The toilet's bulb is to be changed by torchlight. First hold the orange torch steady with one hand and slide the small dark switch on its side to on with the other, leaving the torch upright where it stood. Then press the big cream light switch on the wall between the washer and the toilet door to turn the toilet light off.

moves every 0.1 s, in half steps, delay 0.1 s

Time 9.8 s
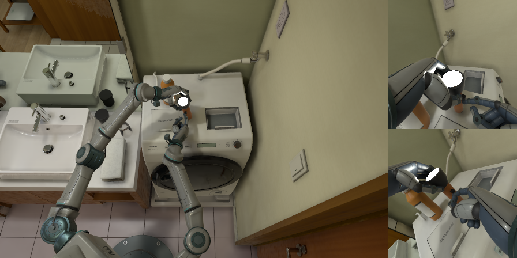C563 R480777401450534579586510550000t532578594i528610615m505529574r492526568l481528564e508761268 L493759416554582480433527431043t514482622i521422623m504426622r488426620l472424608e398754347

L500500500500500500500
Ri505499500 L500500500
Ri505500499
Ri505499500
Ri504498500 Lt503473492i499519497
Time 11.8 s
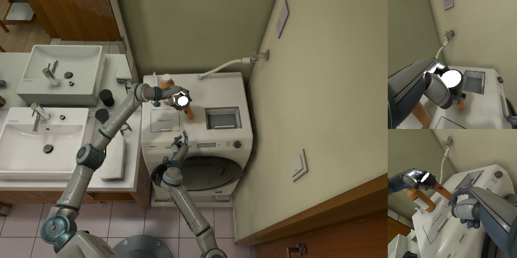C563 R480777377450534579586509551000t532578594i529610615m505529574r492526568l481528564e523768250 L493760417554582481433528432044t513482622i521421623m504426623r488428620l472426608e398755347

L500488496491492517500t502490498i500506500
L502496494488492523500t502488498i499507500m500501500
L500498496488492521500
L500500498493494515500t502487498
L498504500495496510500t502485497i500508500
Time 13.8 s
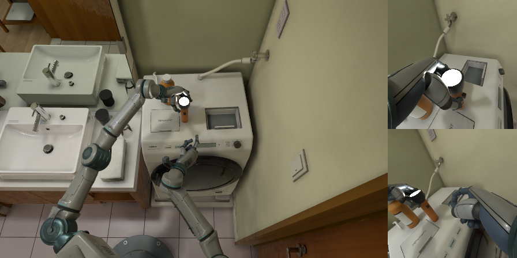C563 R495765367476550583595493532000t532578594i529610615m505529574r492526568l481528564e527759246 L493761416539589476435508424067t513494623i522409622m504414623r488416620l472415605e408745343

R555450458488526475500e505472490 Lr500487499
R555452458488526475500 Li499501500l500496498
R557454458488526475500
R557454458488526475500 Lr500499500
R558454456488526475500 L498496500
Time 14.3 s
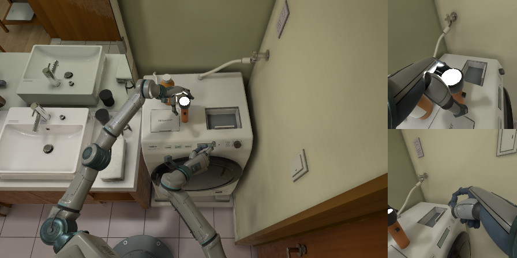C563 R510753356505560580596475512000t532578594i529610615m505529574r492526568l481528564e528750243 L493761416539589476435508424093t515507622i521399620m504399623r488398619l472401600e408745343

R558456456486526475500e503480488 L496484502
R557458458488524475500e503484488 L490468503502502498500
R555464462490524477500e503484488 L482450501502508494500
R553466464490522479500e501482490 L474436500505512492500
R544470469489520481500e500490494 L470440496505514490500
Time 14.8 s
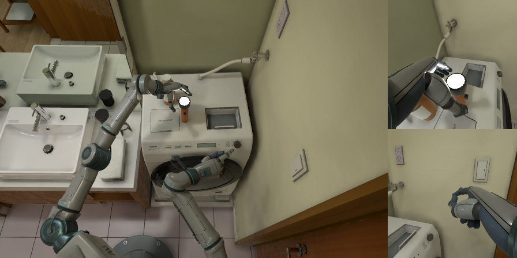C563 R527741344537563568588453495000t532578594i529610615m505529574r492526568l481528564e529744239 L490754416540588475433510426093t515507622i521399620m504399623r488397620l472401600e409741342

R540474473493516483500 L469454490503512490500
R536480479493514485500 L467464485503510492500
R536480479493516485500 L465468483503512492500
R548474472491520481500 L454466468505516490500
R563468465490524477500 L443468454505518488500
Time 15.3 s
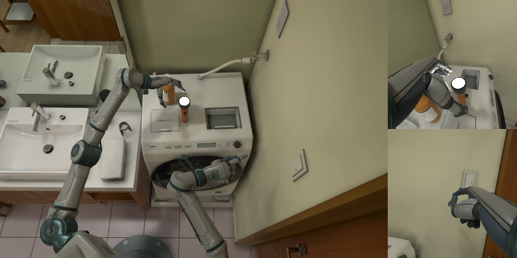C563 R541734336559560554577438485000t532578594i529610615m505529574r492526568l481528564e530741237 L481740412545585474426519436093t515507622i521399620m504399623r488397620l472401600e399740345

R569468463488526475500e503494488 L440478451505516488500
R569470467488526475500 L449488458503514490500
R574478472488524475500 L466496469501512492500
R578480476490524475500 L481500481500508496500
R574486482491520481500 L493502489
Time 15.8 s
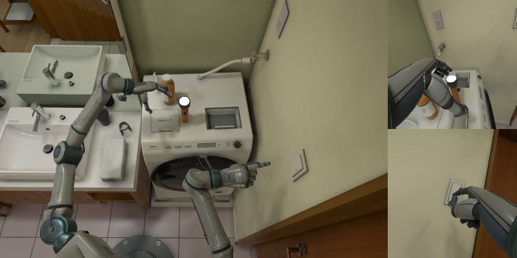C563 R561725326582548531555420477000t532578594i529610615m505529574r492526568l481528564e530739233 L468736401549582471420529447093t515507622i521399620m504399623r488397620l472401600e378749348

R561492489495512488500
R547496494496506494500
R532498496
R516498499
R504500500
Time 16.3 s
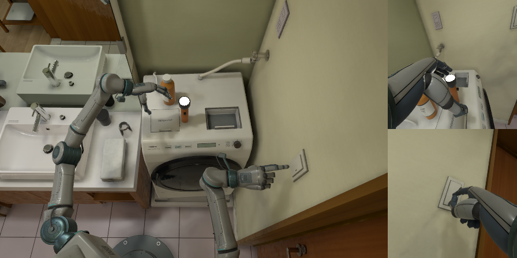C563 R575723323588543521547415476000t532578594i529610615m505529574r492526568l481528564e530737232 L467736401549582471420529447093t515507622i521399620m504399623r488397620l472401600e376750348

hold
hold
R506492498
R512484497
R512486499
R510492499
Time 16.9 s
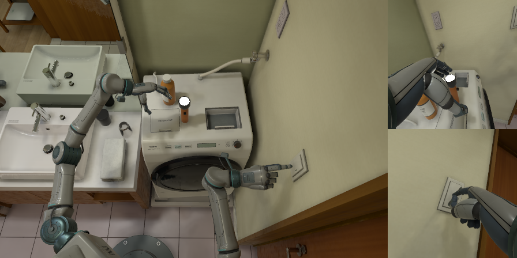C563 R577721322588543522547415476000t532578594i529610615m505529574r492526568l481528564e530736231 L468736401549582471420529447093t515507622i521399620m504399623r488397620l472401600e376750348

R508498501
R508500501
R508500501
R508500501
R506500500i500501500
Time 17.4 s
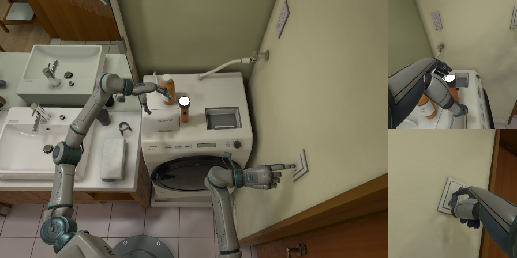C563 R579720323588542522547415476000t532578594i529610615m505529574r492526568l481528564e530735231 L468736401549582471420529447093t515507622i521399620m504399623r488397620l472401600e376750348

R508500499
R512502499e502506500
R512502499500500500500i501501500
hold
Ri501501500
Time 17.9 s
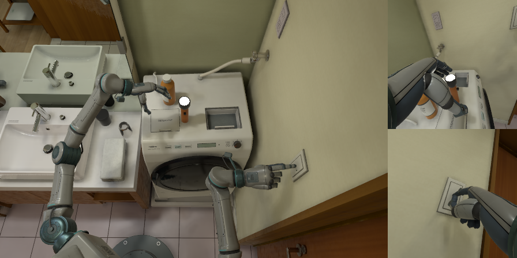C563 R580720323588541522546414476000t532578594i528608616m505529574r492526568l481528564e530736231 L467736401549582471420529447093t515507622i521399620m504399623r488397620l472401600e376750348

Ri501503499
hold
R506504500i502504498
R482502499500500506500i502504498
R452500498i502504498
R422500500500500504500i500501500
R404498501i499499501 L496500500500500498500
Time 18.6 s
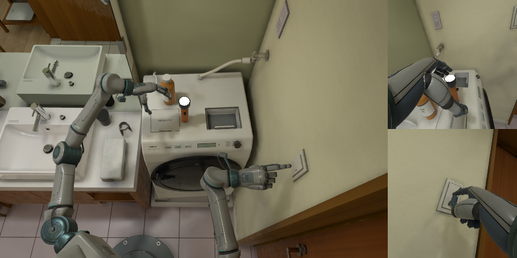C563 R573720322588543522547415476000t532578594i530612615m505529574r492526568l481528564e530736231 L468736401549582471420528447093t515507622i521399620m504399623r488397620l472401600e377750348

R414498501
R438498499e496514522
R470500500e499514516
R494502500
hold
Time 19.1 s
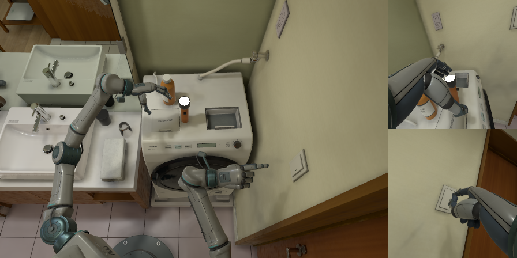C563 R556720323587543522548415477000t532578594i529611616m505529574r492526568l481528564e529738236 L467736401549582471420529447093t515507622i521399620m504399623r488397620l472401600e376750348

hold
R498498500
hold
hold
hold
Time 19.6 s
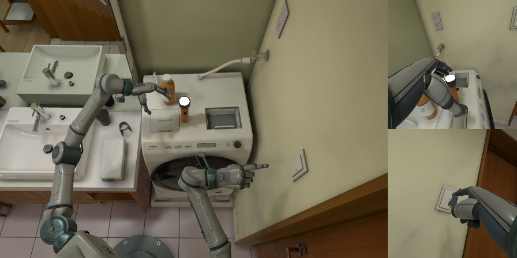C563 R556720322587543522548415476000t532578594i529611616m505529574r492526568l481528564e529739236 L467736401549582471420529447093t515507622i521399620m504399623r488397620l472401600e376750348

hold
hold
hold
hold
hold
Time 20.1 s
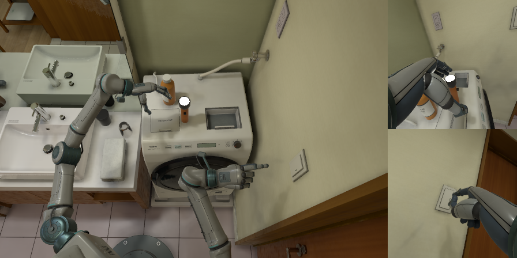C563 R556720322587543522548415476000t532578594i529611616m505529574r492526568l481528564e529739236 L467736401549582471420529447093t515507622i521399620m504399623r488397620l472401600e376750348

done
